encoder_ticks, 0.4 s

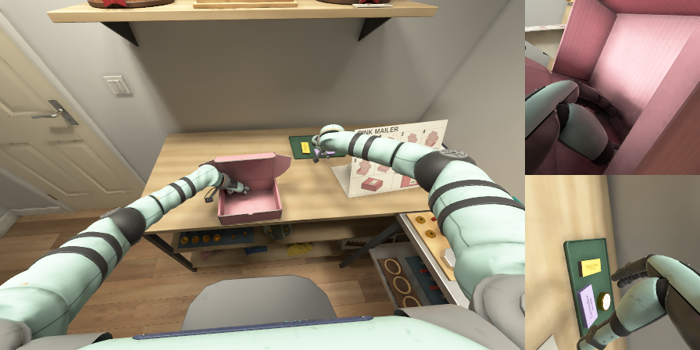R joints 65 47 -77 68 51 -54 43, 642 -301 153, 18 -47 -87, 93 36 0, 78, tips 13 -6 104, 17 84 105, 3 85 105. L joints 47 24 -57 55 100 -51 -65, 525 74 17, 28 1 -96, 2 100 2, 44, tips 12 -10 104, 17 -64 105, 3 -69 105. Torso joints 400. Base. Head -4 49. Camera 75 -7 678, 64 -4 -77, -6 -100 0
2783,2579,1172,2816,2628,1438,2537,78,13,-6,104,17,84,105,3,85,105,2584,2320,1402,2676,3186,1467,1304,44,12,-10,104,17,-64,105,3,-69,105,400,0,0,2048,2007,2610

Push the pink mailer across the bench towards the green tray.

2782,2575,1172,2810,2627,1441,2535,78,13,-6,105,18,85,105,3,84,105,2585,2315,1398,2665,3181,1469,1302,47,12,-10,104,19,-71,105,3,-69,105,399,0,0,2048,2009,2610
